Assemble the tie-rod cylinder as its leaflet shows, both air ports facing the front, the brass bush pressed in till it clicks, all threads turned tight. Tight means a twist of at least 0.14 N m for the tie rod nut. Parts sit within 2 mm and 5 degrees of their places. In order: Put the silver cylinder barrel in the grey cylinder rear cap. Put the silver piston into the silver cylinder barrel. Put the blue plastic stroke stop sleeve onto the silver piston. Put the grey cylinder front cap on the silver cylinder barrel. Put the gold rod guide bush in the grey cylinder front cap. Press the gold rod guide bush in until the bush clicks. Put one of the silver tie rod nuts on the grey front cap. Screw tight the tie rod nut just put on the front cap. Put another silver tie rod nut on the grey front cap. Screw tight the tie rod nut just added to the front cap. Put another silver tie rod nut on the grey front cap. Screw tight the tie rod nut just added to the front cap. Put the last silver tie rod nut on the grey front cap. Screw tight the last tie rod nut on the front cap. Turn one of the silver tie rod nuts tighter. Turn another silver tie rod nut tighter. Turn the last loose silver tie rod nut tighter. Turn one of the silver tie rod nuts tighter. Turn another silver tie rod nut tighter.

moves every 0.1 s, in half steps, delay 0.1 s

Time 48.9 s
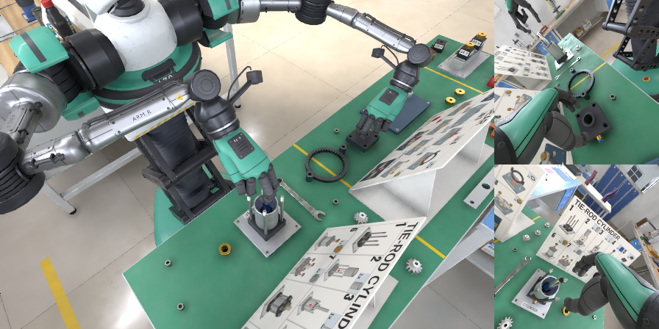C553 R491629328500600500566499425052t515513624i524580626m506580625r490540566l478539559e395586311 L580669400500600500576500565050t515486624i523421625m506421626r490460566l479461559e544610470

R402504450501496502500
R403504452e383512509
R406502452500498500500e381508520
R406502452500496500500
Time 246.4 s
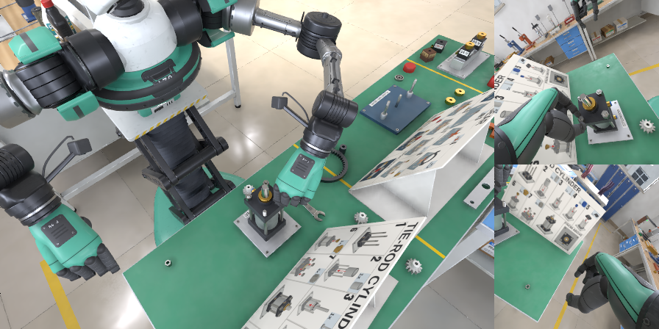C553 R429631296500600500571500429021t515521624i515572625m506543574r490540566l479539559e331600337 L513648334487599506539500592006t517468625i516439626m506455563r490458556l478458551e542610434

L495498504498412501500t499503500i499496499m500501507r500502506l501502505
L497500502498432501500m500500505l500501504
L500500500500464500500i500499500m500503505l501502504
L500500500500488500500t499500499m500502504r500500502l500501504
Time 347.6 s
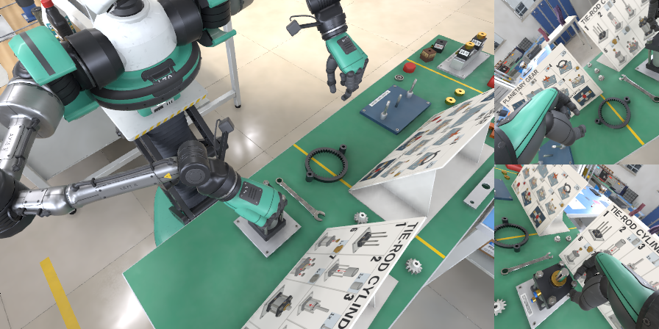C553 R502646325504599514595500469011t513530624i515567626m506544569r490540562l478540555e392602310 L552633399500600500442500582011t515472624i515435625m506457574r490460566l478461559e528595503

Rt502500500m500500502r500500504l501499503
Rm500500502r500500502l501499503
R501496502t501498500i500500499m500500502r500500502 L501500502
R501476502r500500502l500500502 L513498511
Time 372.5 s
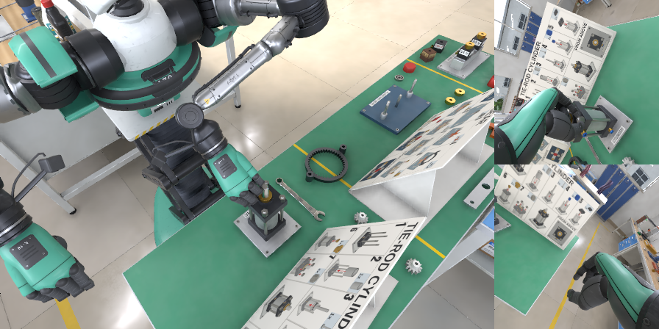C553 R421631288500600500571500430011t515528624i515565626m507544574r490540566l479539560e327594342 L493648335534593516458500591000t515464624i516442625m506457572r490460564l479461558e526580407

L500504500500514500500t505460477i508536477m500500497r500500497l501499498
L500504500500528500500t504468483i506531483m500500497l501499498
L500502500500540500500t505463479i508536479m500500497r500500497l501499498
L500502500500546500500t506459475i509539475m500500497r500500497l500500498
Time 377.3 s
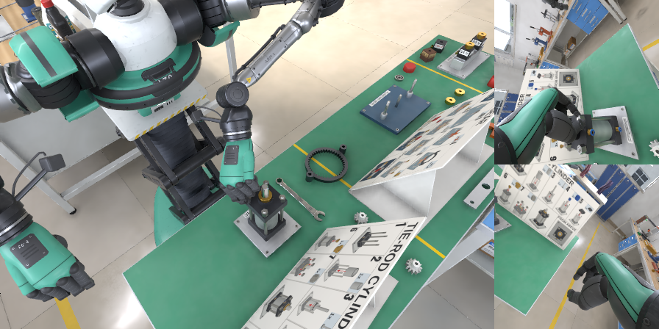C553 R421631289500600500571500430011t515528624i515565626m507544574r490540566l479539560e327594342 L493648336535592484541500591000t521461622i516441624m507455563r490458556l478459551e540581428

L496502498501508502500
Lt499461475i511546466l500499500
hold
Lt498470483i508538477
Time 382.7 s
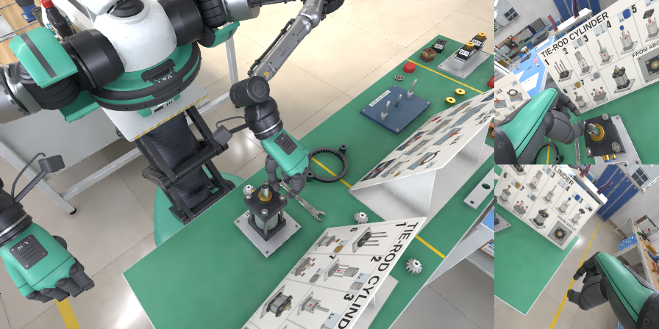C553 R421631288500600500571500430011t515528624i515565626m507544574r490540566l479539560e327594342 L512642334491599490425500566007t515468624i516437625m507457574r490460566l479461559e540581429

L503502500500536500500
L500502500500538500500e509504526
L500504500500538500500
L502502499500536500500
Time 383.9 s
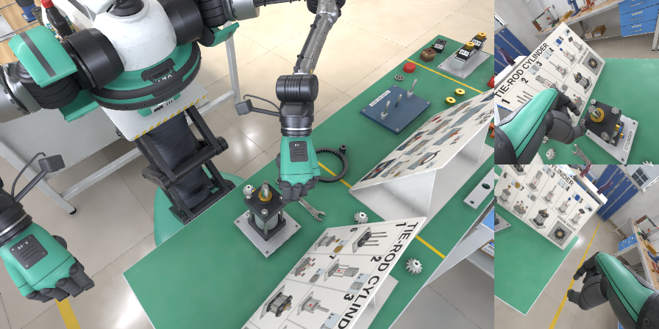C553 R421631288500600500571500430011t515528624i515565626m507544574r490540566l479539560e327594342 L512644334487599499494500600009t515470625i516436625m507457574r490460566l479461559e544587438

L501520502
L501514502
L500504500
hold
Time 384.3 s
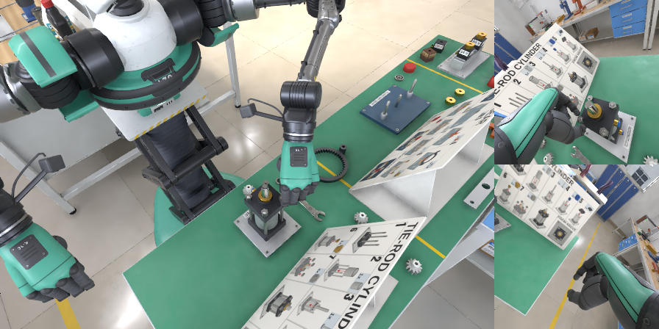C553 R421631288500600500571500430011t515528624i515565626m507544574r490540566l479539560e327594342 L512647334487599500498500600009t515470625i516436625m507457574r490460566l479461559e544588438

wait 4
L500502500t500494500i500504500
L500506500
Lt500494500i500504500
L500500497t500494499i500504500
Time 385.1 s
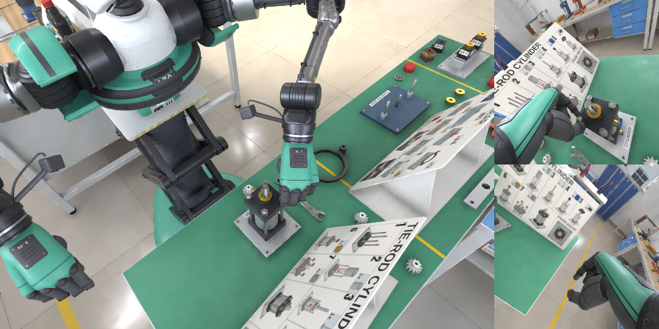C553 R421631288500600500571500430011t515528624i515565626m507544574r490540566l479539560e327594342 L512648334487599500498500600003t515466625i516439625m507457574r490460566l479461559e544588438

L500498497500502500500t500499499i500504500
Lt502480492i503518493m500500499r500500499l500500499
Lt505461480i507534481m500500497r500500497l500500498
Lt509449466i511544466l501500497
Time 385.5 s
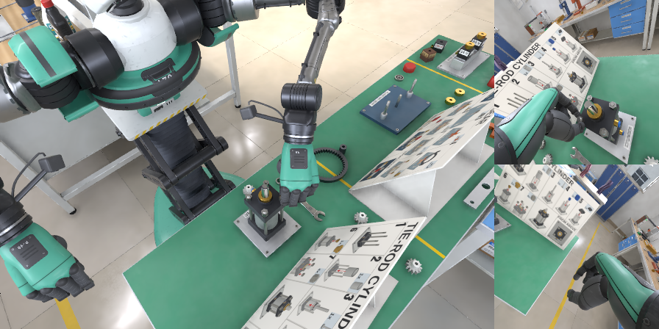C553 R421631288500600500571500430011t515528624i515565626m507544574r490540566l479539560e327594342 L512648334487599500498500600000t515464624i516443625m507457572r490460564l479461558e544588438

Lt508452469i510541470m500500497r500500497
Lt508452469i510542470m500500497r500500497l501499497
L499500498500506500500t509451467i511544468m500500497
L499502496500514500500m500500497r500500497l500500498
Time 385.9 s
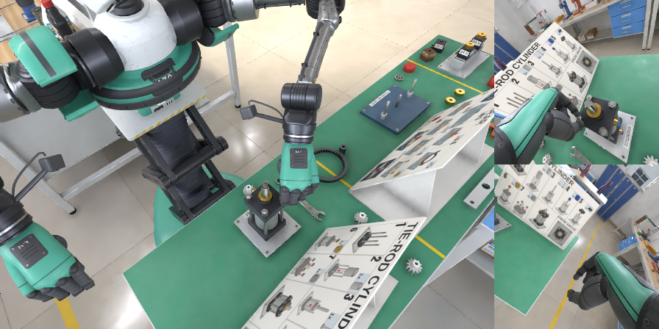C553 R421631288500600500571500430011t515528624i515565626m507544574r490540566l479539560e327594342 L512648334487599500501500600000t515462624i516442625m507456569r490460561l479460555e544589438

L499502496500524500500i511545467m500500497r500500497l500500498
L499502496500534500500
L499502496500538500500t507452467m500500497r500499498l500499498
L496502495501540502500
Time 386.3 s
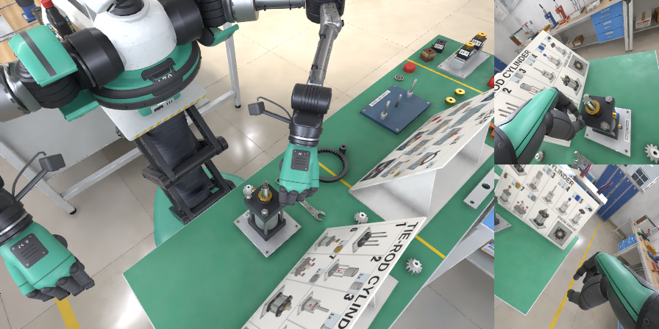C553 R421631288500600500571500430011t515528624i515565626m507544574r490540566l479539560e327594342 L513648334487599503522500598000t518462624i516442624m507456566r490460558l479460553e544592437

L495502496501540502500m500500497r500499498
L495502496500538500500t503453468m500499498r499499499l500499499
L493502498500534500500e495510479
L493502498500528500500
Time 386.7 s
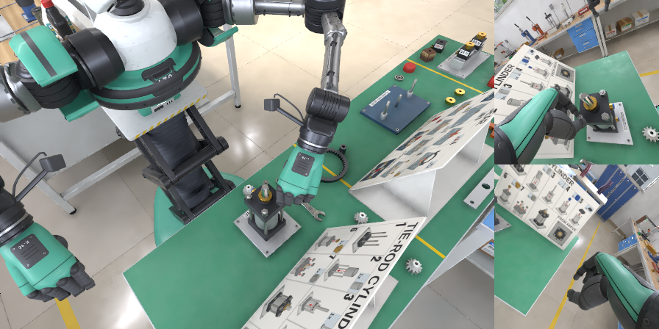C553 R421631288500600500571500430011t515528624i515565626m507544574r490540566l479539560e327594342 L513648334488599506546500589000t522461624i516441624m507456563r490459557l478459552e543596433

L492502499501518502500t499454468r500499499l500499499
L492502499
hold
hold
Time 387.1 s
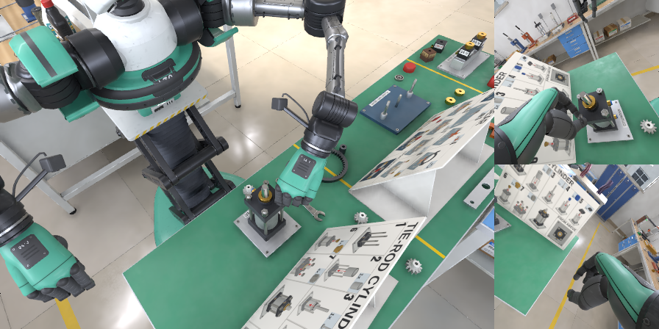C553 R421631288500600500571500430011t515528624i515565626m507544574r490540566l479539560e327594342 L513649334488599507553500585000t523461624i516442624m507455563r490458556l478458551e543596432

L492498499t496474488i505527487
Lt500501500i500501500
L493494500502500499500i500499500
Lt500500499i500498500
L495496504500500500500t500500499i500498500
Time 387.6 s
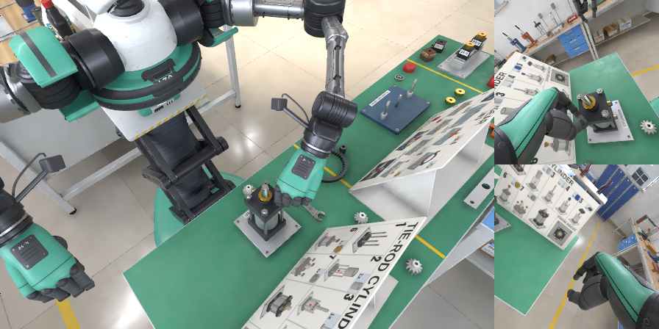C553 R421631288500600500571500429011t515528624i515565626m507544574r490540566l479539560e327594342 L513648333489599507553500585002t523465624i516440625m507455563r490458556l478458551e543596431

L500498503t500501500i500498500
Lt500502500i500497500
hold
Li500499500
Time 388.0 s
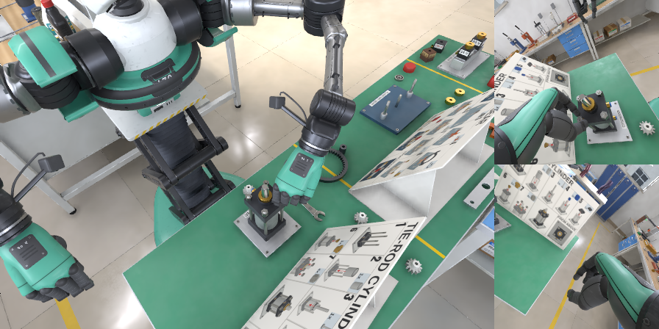C553 R421631288500600500571500430011t515528624i515565626m507544574r490540566l479539560e327594342 L512648334488599507553500585005t523466624i516437625m507455563r490458556l478458551e543596432

Lt496504500m500501505r500500503l500500503
Lt494504500m500500506r500501503l500501504
Lt494503501m500501505r500502507l501502506
R504500502500498500500 L500496500t495500500i499499500m499500507r500502508l501503507
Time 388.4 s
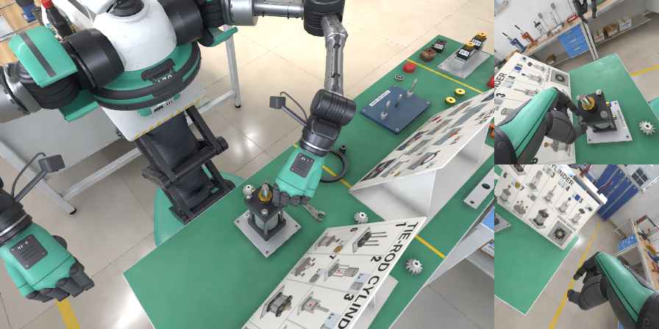C553 R421631288500600500571500430011t515528624i515565626m507544574r490540566l479539560e327594342 L512648334488599507553500585009t517470624i516436625m507456569r490459561l478460556e543596432

R521500509502488499500 L500478500t497493499i500504499m499500504r500501505l501502504
R541498519503474498500 L498454501t498499499i499499500m499500505r500500503l500501503
R567498530503460498500 L500432503t500502500i500500501m500500502r500500501
R586498539503450498500 L506422508500496500500t500505501e501466512
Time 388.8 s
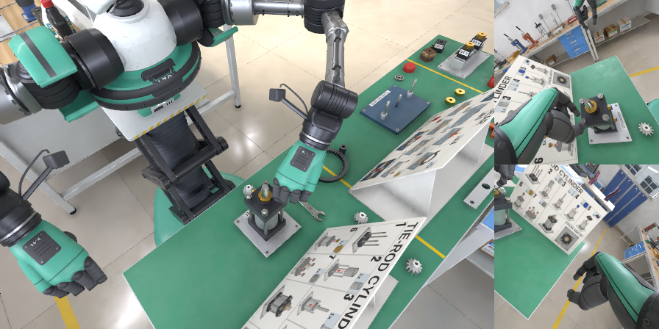C553 R430631292501600502582500443011t515528624i515565626m507544574r490540566l479539560e331595337 L512639334488599507553500585006t515468624i515436625m506457574r490460565l478461560e543593432

R595498542503444498500 L523440535499482498500e510466547
R596498544506444498500 L541466566499466496500e516474590
R597496545506444498500 L552486588499456496500e514486614
R599496547506442498500 L556496593499454496500e506494620
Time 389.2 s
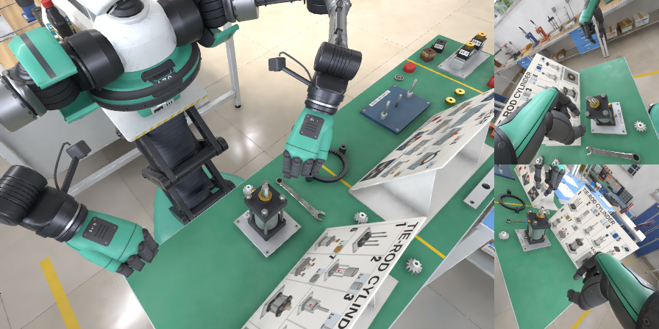C553 R453630303499600506599501487011t515528624i515565626m507544574r490540566l479539560e346597323 L521630348490599503528500596010t515471624i515436626m506457574r490460566l478461560e546587449

R597498545506442498500 L556504593499454496500
R597500541506444498500 L555504591501454494500
R597500541504444499500 L553504590501454494500
R599498544504444499500 L555502589501454494500
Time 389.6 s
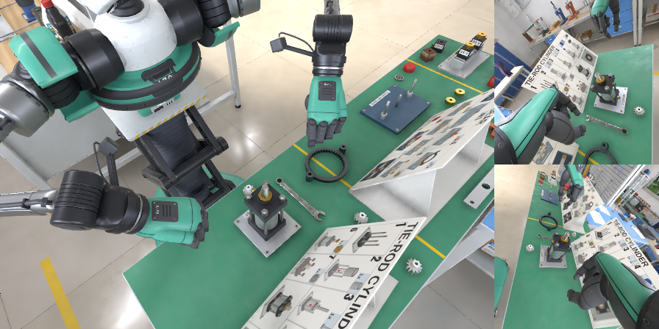C553 R472630311496600509597501525011t515528624i515565626m507544574r490540566l479539560e370601312 L532631365493600499498500600010t515471624i515436626m506457574r490460566l478461560e543590473

R599496544504444499500e630506482 L555504589502456493500
R597498545504444499500e635500495 L554504587502456493500
R596500544504444499500e640498509 L550502582504458495500
R592504541503448500500 L547502577502460496500
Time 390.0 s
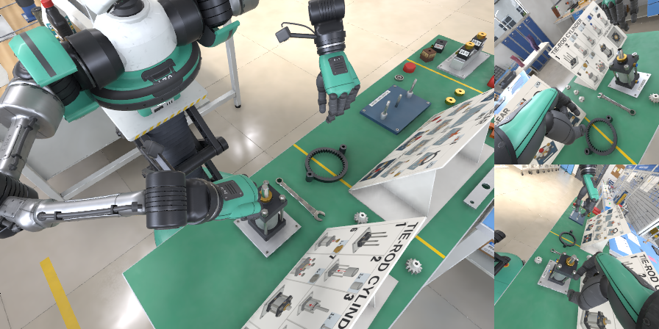C553 R493630321492599510578500563011t515528624i515565626m507544574r490540566l479539560e399601310 L543631384497600498466501594010t515471624i515436626m506457574r490460566l478461560e536594492

R567526530503462500500 L544504570504464495500
R536546518501478502500 L538502562505470496500
R511546505500492500500 L525500544503478498500
R502532499 L515500527502486499500
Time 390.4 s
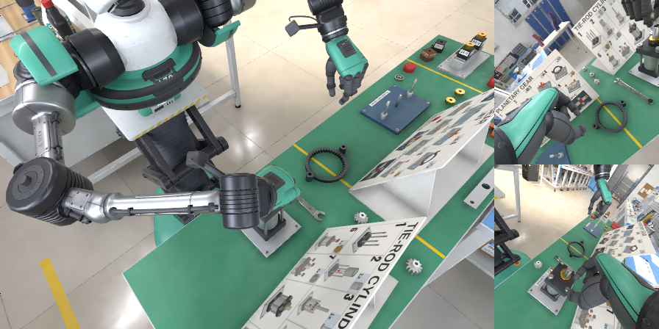C553 R502638325489599509564500577011t515528624i515565626m507544574r490540566l479539560e414604314 L551632397500600499445500584010t515471624i515436626m506457574r490460566l478461560e529598501

R499516498 L507500512502494499500
L504500505502498499500
hold
hold
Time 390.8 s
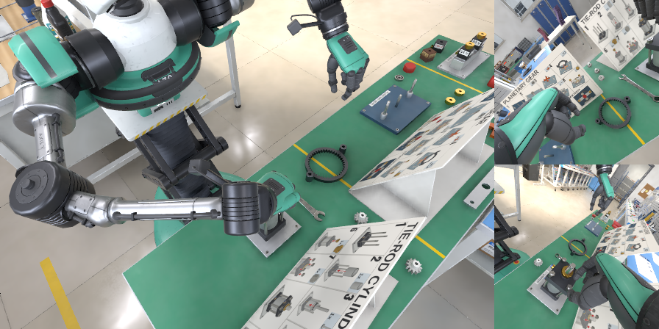C553 R502640325489599509564500576011t515528624i515565626m507544574r490540566l479539560e413605314 L552632399500600500443500582010t515471624i515436626m506457574r490460566l478461560e528598502

hold
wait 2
R498500501500508500500t500502500i500497500
R498502501500516500500t500508499i501491498m500500499r500500499l500500499
R497504500500526500500t500502500i500497499m500500501r499500500l500501500
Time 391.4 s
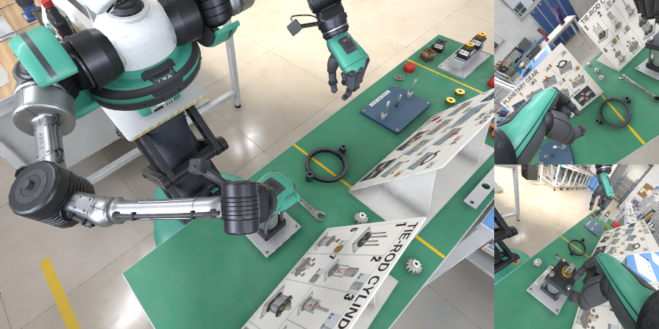C553 R502640325490599510568500574009t515529624i515564626m507544574r490540566l479539560e412606314 L552632399500600500443500582010t515471624i515436626m506457574r490460566l478461560e528598502

R497504500500534500500t500499500i500502500l500500501e465496489
R497504500500538500500r500500501l500500501
R497502500500538500500
R498504501500538500500
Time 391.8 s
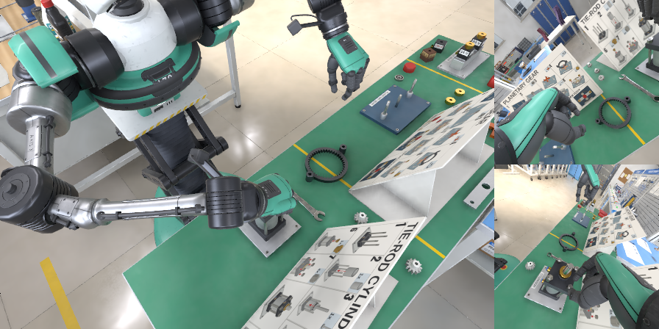C553 R502641325492599512584500555008t515530624i515563625m507544575r490540566l479539560e404605312 L552632399500600500443500582010t515471624i515436626m506457574r490460566l478461560e528598502

R498504501498538501500
R497504502500538500500
R497504500500536500500
R497506500500528500500
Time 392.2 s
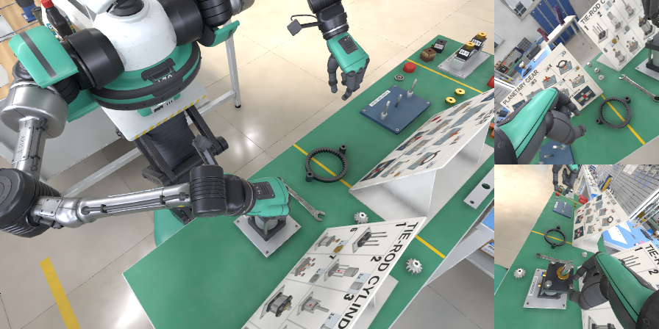C553 R502642325496599514596500529009t515530624i515564625m507544575r490540566l479539560e397605311 L552632399500600500443500582010t515471624i515436626m506457574r490460566l478461560e528598502

R498508501500520500500
R498516501498512501500
R500520500
R500514500
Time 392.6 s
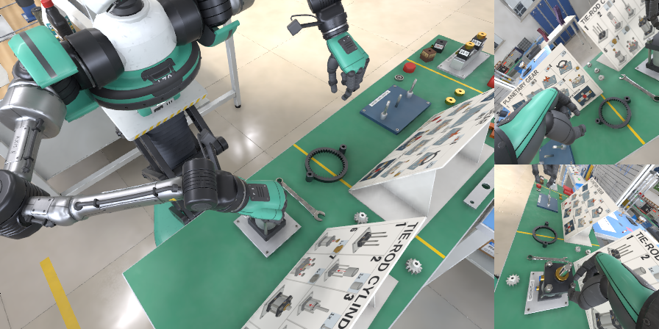C553 R502645325497599514599500516009t515530624i515564625m507544575r490540566l479539560e395605310 L552632399500600500443500582010t515471624i515436626m506457574r490460566l478461560e528598502

hold
hold
hold
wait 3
R499502498502504499500t500504500i500496500
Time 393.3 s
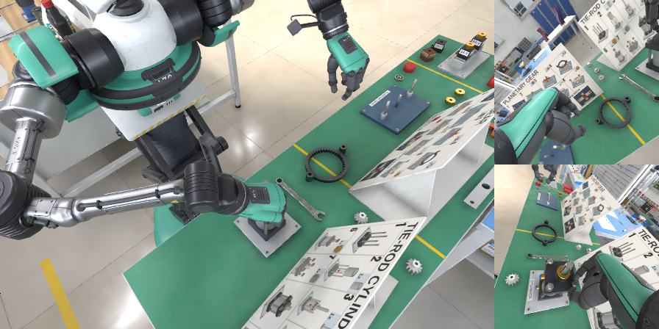C553 R502646325497599514599500516009t515530624i515564625m507544575r490540566l479539560e395606310 L552632399500600500443500582010t515471624i515436626m506457574r490460566l478461560e528598502

R499504498500506497500e493494498
R500504497499504498500t500504500i500495500
R502502499t500504500i501495500
Ri500500499
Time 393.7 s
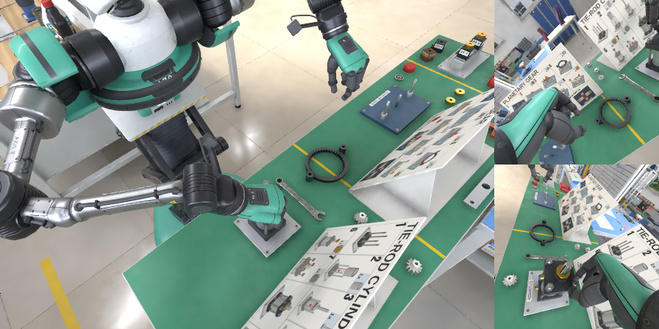C553 R502646325499599514599499514003t515534624i516559626m507544575r490540566l479539560e395605310 L552632399500600500443500582010t515471624i515436626m506457574r490460566l478461560e528598502

Rt500500499i500498500
R500500500t502519493i503480492m500500498r500500498l500500498
Rt505537481i508463479m500500497r500500497l501500497
Rt508547469i512454465m500500497
R500498500500502500500i511456466m500500497r500500497l501501497
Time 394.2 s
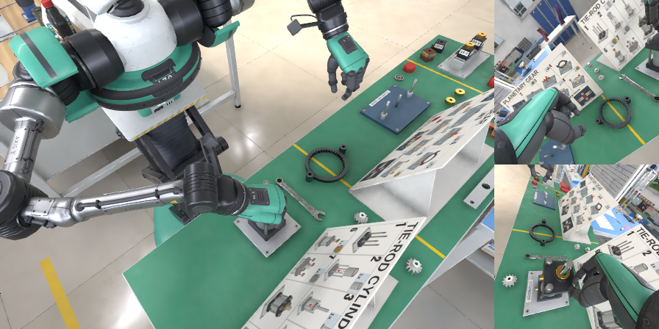C553 R502646325499599514599499514000t515536624i516557625m507544573r490540564l479539558e395605310 L552632399500600500443500582010t515471624i515436626m506457574r490460566l478461560e528598502

R500500500500508500500t508547469i511456467m500500497r500500497
R500502500500514500500m500500497l500500498
R502502499500526500500t507545470i511454466m500500497r500500497l500500498
R502502499498536501500
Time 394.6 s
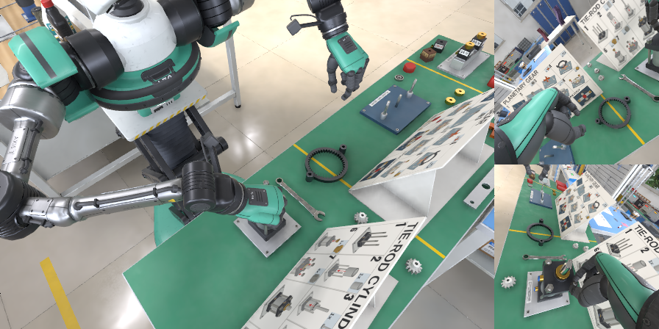C553 R502647325500599514600499503000t515538623i516558625m507544569r490540561l479540555e393605310 L552632399500600500443500582010t515471624i515436626m506457574r490460566l478461560e528598502

R502502499498542501500m500500497r500500497l500501498
R502502499498544501500
R502502499500544500500t511544470m500500497r500501498l500501498
R502502496500542500500
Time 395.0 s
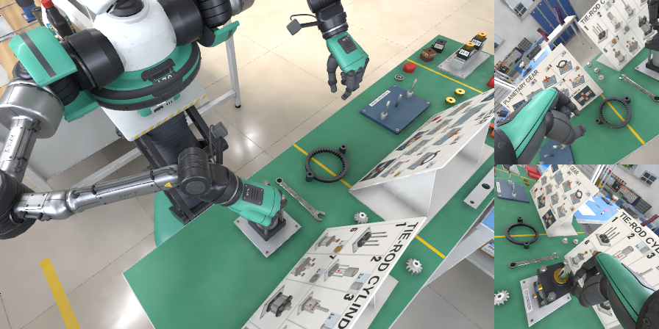C553 R502647326504599514597499476000t511538622i517558624m507544566r491540558l479540553e392603310 L552632399500600500443500582010t515471624i515436626m506457574r490460566l478461560e528598502

R502502496498536501500m500500497r499501499l500501498
R502502496498530501500
R501502494498518501500t514544471m500501498r499501499
hold
